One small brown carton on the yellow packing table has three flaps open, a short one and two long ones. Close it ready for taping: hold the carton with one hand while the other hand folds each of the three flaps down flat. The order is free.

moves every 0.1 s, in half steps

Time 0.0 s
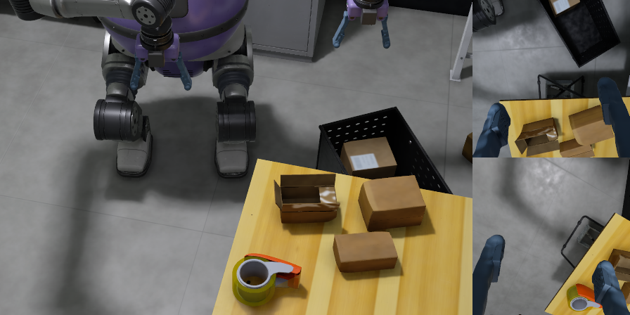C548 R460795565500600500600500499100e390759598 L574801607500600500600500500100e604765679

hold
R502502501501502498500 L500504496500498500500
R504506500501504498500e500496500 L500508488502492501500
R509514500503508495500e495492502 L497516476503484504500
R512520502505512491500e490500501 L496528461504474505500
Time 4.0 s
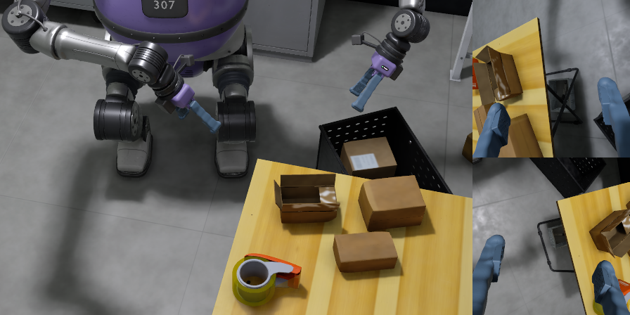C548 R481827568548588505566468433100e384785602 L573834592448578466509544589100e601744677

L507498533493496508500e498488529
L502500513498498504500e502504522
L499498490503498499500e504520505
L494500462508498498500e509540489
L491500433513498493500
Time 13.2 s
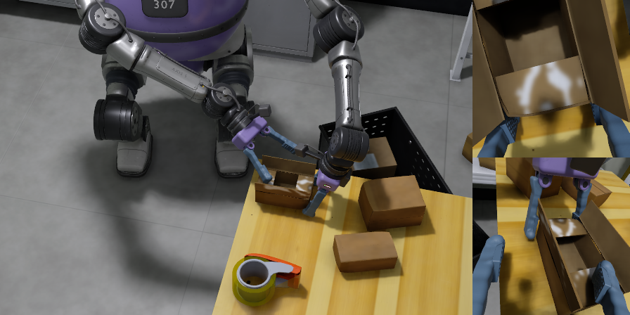C548 R530856559571545446440499420100e423795612 L546868545470595506521500598079e562802620

R491494504
R480486503501502498500
R467486489501504498500
R459492475500506500500
R457496462500508500500
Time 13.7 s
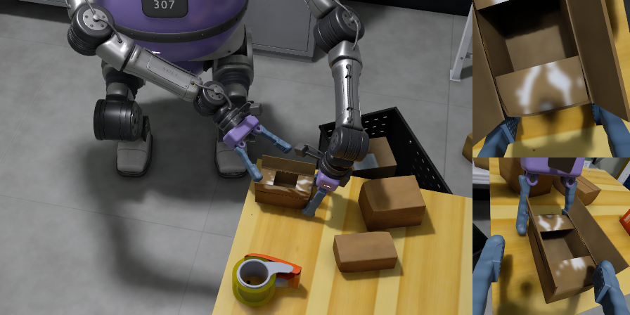C548 R524854558570545445438500421100e416793608 L546868545470595506522501598078e562802621

R462496461500508500500
R477490467500506500500
R489484474
R496486475
R493492471
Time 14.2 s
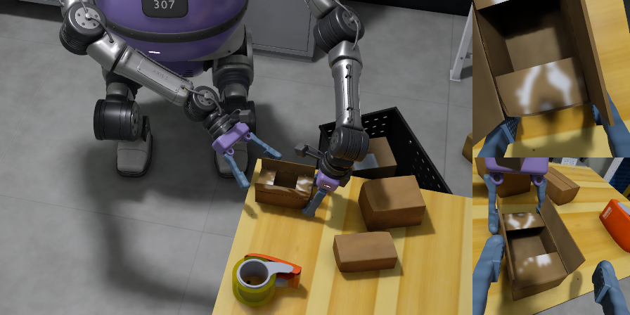C548 R517851548567545441434500425100e413790606 L546868545470595506522501598078e562802620

R493502471
R493510471
R494518478
R494520485
R498518495
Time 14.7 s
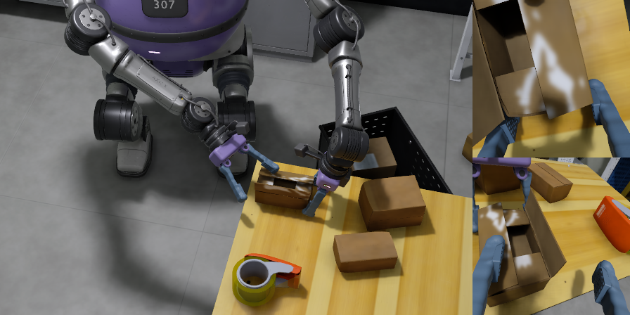C548 R516854542567545442434500424100e416793608 L546868545470595506522501598079e562802620

R501514498
R500508500
R502504501
R509502500
R518498501
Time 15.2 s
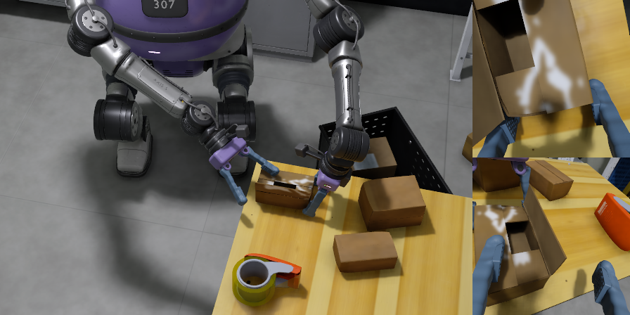C548 R516855542568545442435501424100e417794609 L547868545470595506522500598078e562802620

R531492501
R537488500
R532488500
R526490503
R516492509
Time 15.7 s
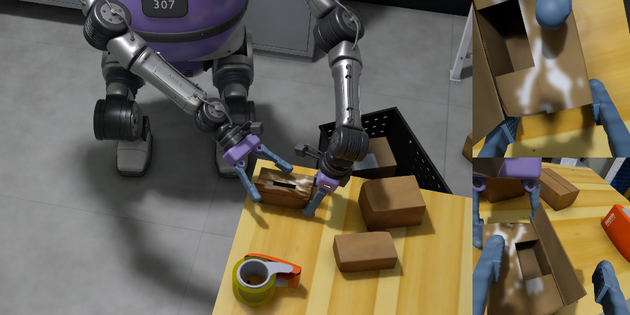C548 R524853542567545442434500424100e427792612 L546868545470595506522501598078e562802620

R507496513
R504498518
R504498525
R503500527
R505504528
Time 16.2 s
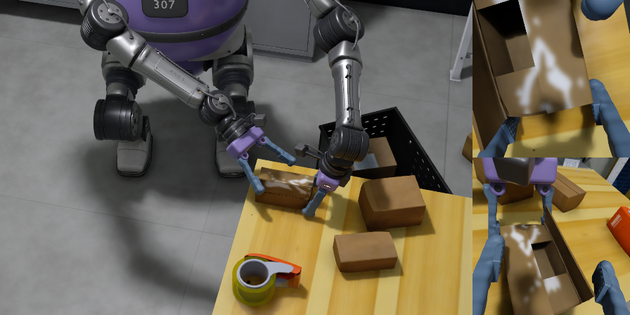C548 R526852548567545441434500425100e424791611 L546868545470595506522501598078e562802621

R508508532
R508508532
R509510525
R507510520
R505510512
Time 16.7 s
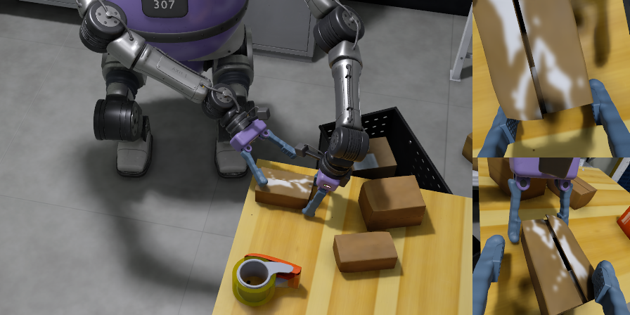C548 R528854555567545441434500424100e424793612 L546868545470595506522501598078e562802621

R502510505
hold
hold
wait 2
R499498502
R496490503 L501500498
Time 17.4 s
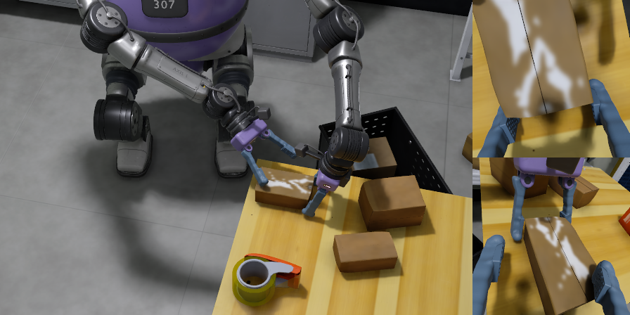C548 R528855556567545441434500425100e424794612 L546868545470595506522500597078e562802620

R489476503 L506500497500498500500
R483462506 L513500493500494500500
R471460511 L522500489500486500500
R462460515 L534502484500482500500
R453462520 L537500482500480500500
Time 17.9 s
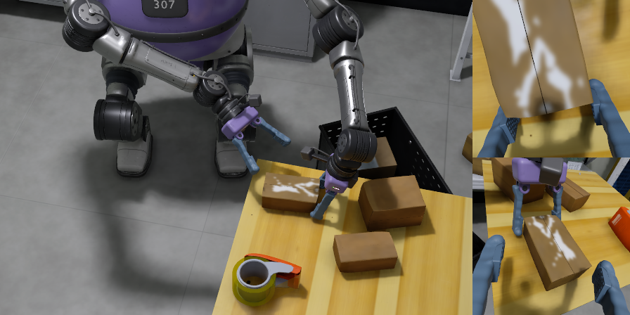C548 R522846559567545441434500425100e414786605 L551868542469595504513500599078e561801619

R445466525 L536500481500480500500
R441470529 L527500485500486500500
R442476527 L516500491500492500522
R454486520
R472492514 L503500499498498499500
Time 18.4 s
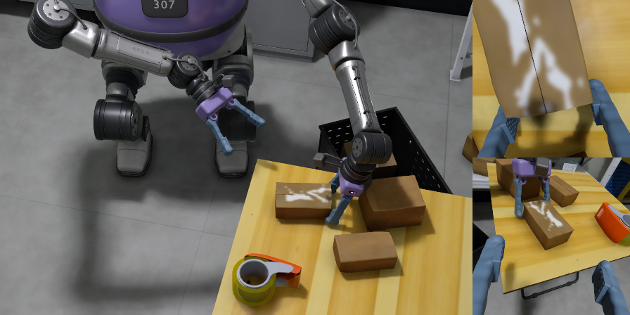C548 R507839565567545441434500425100e397780601 L557868539469595501502500600078e558797615

R487498507
L502500501
L504492500
L512480500
L517460498
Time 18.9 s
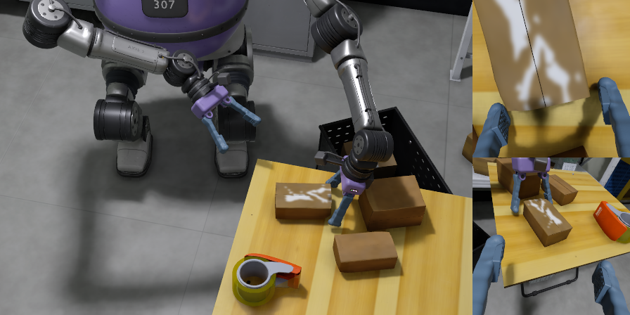C548 R505838566567545441434500425100e395780600 L558867539469595500501501600100e560797616

L522442498
L525430500
L522426501
L516438500
L509456500
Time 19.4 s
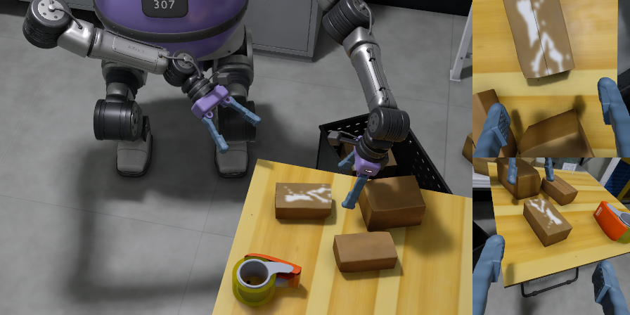C548 R505838566567545441434500425100e395780600 L564850539469595499501501600100e567792618

L504480500
hold
L500500500
hold
hold
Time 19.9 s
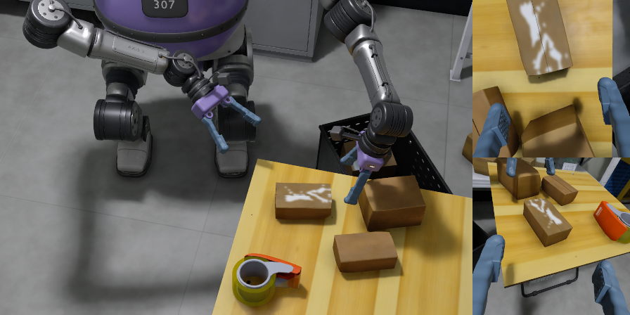C548 R505838566567545441434500425100e395780600 L565845539469595500501501600100e567791618

hold
hold
hold
hold
hold
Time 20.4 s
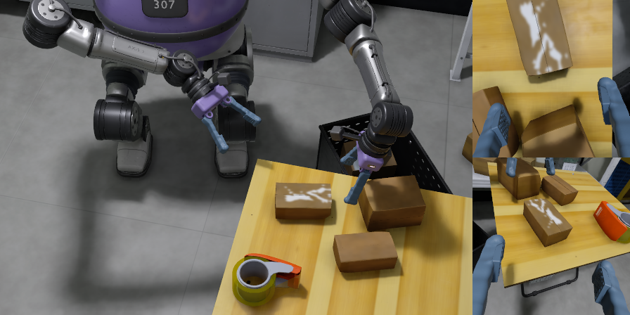C548 R505838566567545441434500425100e395780600 L565845539469595500501501600100e567791618

done
